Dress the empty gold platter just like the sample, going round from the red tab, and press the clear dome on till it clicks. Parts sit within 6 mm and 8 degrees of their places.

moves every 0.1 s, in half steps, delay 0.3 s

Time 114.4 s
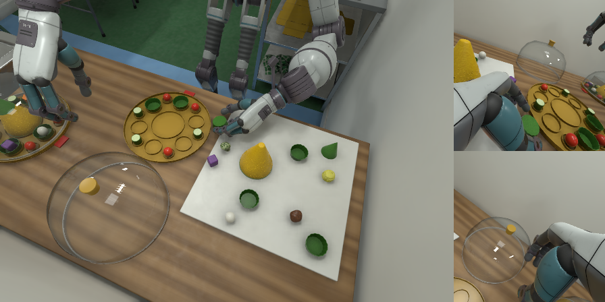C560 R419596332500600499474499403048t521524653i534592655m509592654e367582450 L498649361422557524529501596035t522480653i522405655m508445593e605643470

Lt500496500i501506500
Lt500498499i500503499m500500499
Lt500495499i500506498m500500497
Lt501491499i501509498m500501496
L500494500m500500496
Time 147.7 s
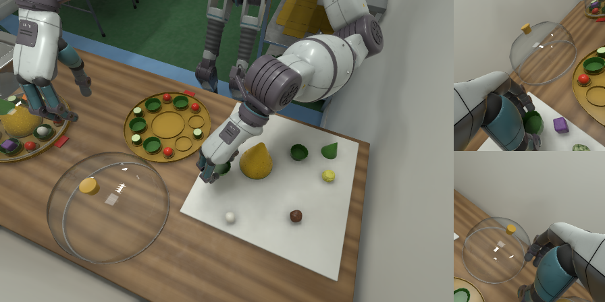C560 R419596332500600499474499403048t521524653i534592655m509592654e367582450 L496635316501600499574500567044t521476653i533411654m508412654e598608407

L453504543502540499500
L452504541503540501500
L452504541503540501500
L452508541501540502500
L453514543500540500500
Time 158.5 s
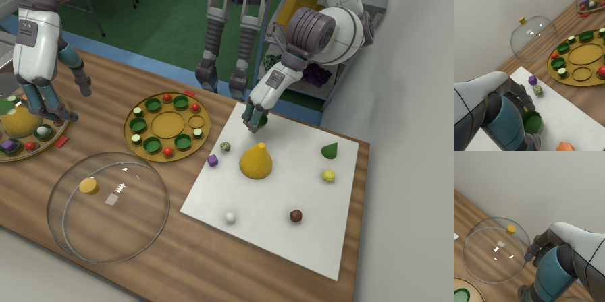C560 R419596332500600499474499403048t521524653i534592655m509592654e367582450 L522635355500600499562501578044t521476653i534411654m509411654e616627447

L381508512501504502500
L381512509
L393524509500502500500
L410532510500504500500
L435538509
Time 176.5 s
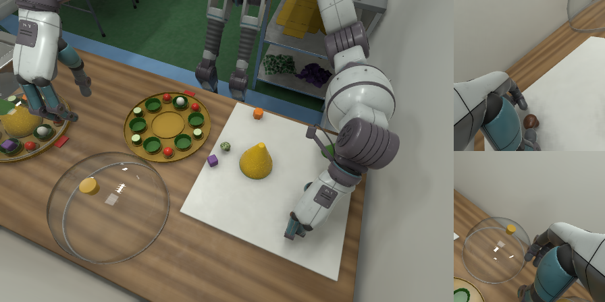C560 R419596332500600499474499403048t521524653i534592655m509592654e367582450 L547649286500600499553501585024t524472633i525411635m508446593e596616413

Lt500497500i500505500
L500502500t500497500i500505500
Lt500497500i501505500
Lt500501500i500501500
Lt500499499i500502499m500500499
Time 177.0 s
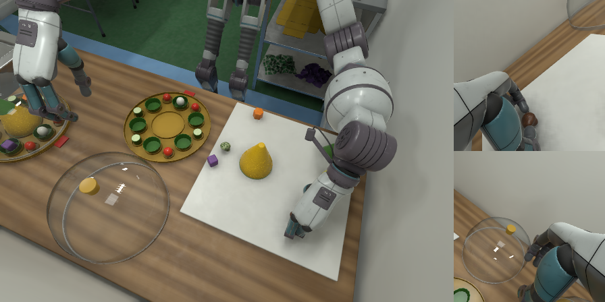C560 R419596332500600499474499403048t521524653i534592655m509592654e367582450 L548651285500600499553501585015t524468634i526419635m508446593e596616413

Lt501496498i501504498m500501496
Lt501494498i501505498
L500498500m500500496
L498488501t500493498i501507497m500500496
L493474504i501508497m500500496
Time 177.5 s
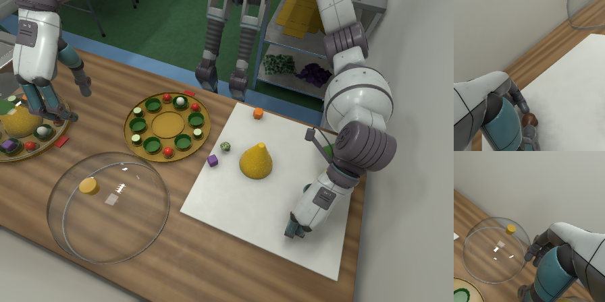C560 R419596332500600499474499403048t521524653i534592655m509592654e367582450 L548651285500600499553501585012t524466633i526421635m508446591e596616413

L471462518500504500500m500500496
L443458533502510499500
L416462542502514499500m500500496
L401470544500514500500e468516498
L392480542501514502500m500499497
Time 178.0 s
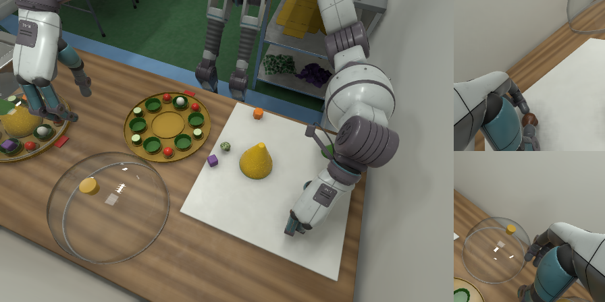C560 R419596332500600499474499403048t521524653i534592655m509592654e367582450 L546647287500600499554501584011t524466634i526422635m508446584e596616413

L390486542501516502500
L391490541502516499500
L390490542500516500500
L389492544501516502500
L392494550501516502500
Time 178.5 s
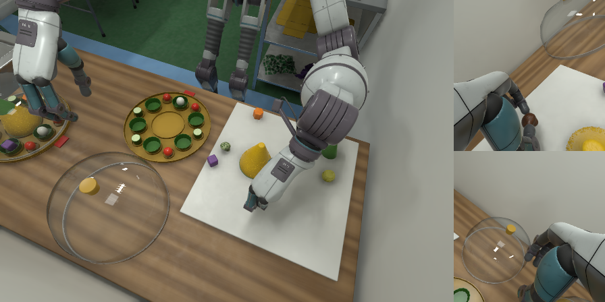C560 R419596332500600499474499403048t521524653i534592655m509592654e367582450 L522640298500600499564501577012t524466634i526422636m509445580e589619413

L397496554501516502500
L400496559500516500500
L404496566500516500500
L407496573501518502500
L412498579501518502500
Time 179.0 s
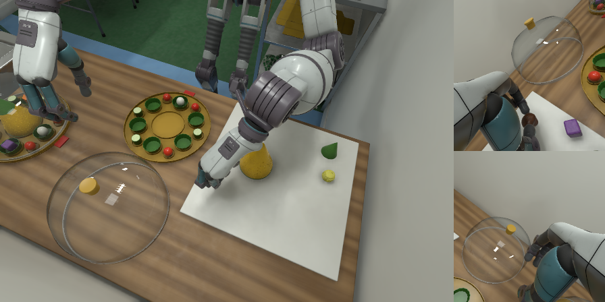C560 R419596332500600499474499403048t521524653i534592655m509592654e367582450 L495638309500600499574501568012t524466634i526422636m508445579e578623411

L418498585503516501500
L424500591502516499500
L430500592500516500500
L433504597500516500500
L438504599503516501500
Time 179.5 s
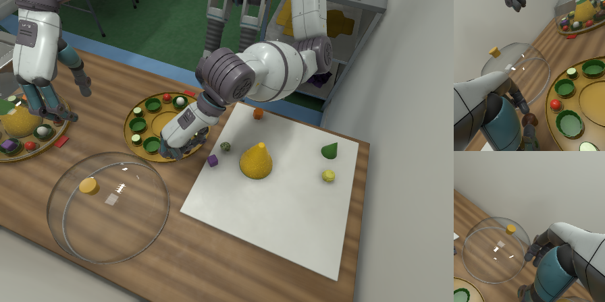C560 R419596332500600499474499403048t521524653i534592655m509592654e367582450 L472637328500600499583500556012t524466634i526422636m508445579e570627413

L439506603503516501500
L439506600501516502500
L438510599500516500500e468528529
L438516594502516499500
L441524583503514501500
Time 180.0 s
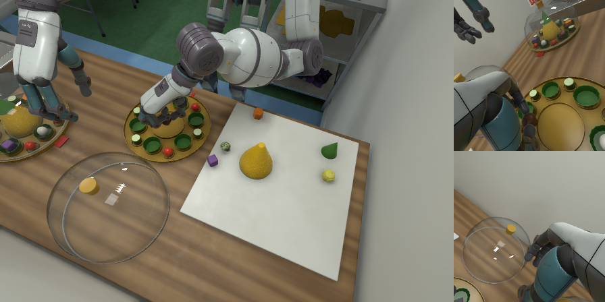C560 R419596332500600499474499403048t521524653i534592655m509592654e367582450 L456638353500600499590500544012t524466634i526422636m508445579e565633419

L448528565501510502500
L467536541501506502500
L484532519500504500500
L496522505
hold
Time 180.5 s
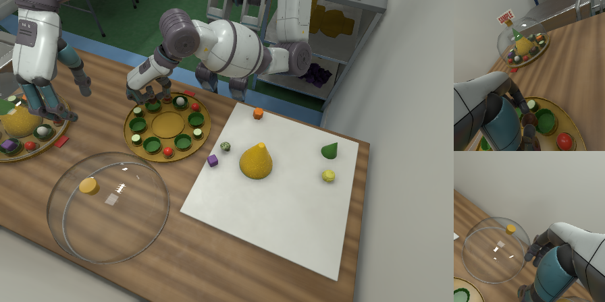C560 R419596333500600499474499403048t521524653i534592655m509592654e367582450 L441642375500600499594500533012t524466634i526422636m508445579e558639425

hold
hold
L502506499t500497499i501504499
L502512499t501500500i500501500
L502516499t500501500i500499500
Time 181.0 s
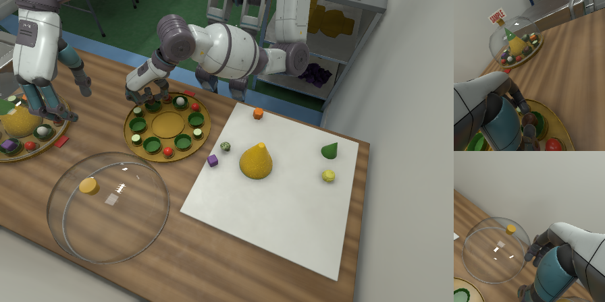C560 R419596332500600499474499403048t521524653i534592655m509592654e367582450 L439647377500600499595500532012t524466634i526422636m508445579e557640427

L500514500
Lt500502500i500499500
L500504500t500502500i500499500
Lt500504500i499496500
Li499495500
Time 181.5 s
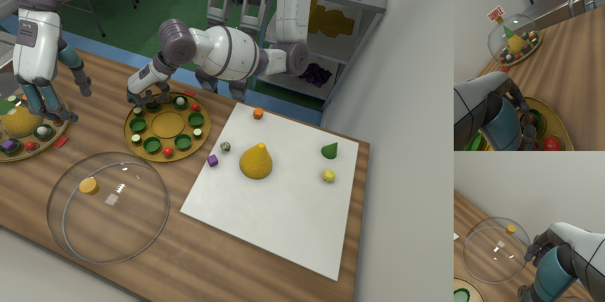C560 R419596332500600499474499403048t521524653i534592655m509592654e367582450 L439650377500600499595500532014t525467634i526421636m508445579e558641428

Lt500501500
hold
Li500498500
L500498500t500502500i499494500m500501503
L500486500t500506500i499490500m500500507
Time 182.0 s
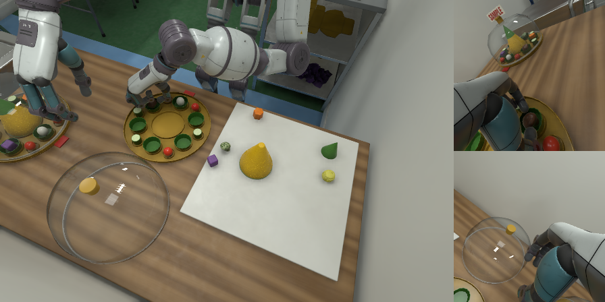C560 R419596332500600499474499403048t521524653i534592655m509592654e367582450 L439650377500600499595501532019t524470634i526417635m508445579e558641428

L506472499t499508502i498487500m500501509
L528454497500496500500t499504501i499494500m500500508
L556446496500490500500t500501499i500500501m500500506
L587452493500486500500
L608468493502484499500i500502500m500500502
L617480492502482499500
